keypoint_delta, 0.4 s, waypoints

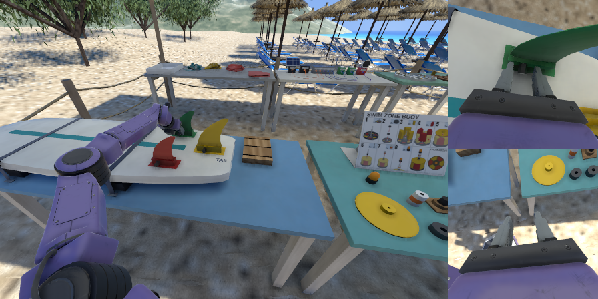R 458 293 51, 6 77 64, 100 0 -9, 45. L -249 441 758, 10 77 63, 99 0 -16, 40. Base. Head 30 36. Camera 588, 0 59 80, 100 0 0

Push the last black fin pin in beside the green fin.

R500500499 L496414465500502495500503495 B500500500
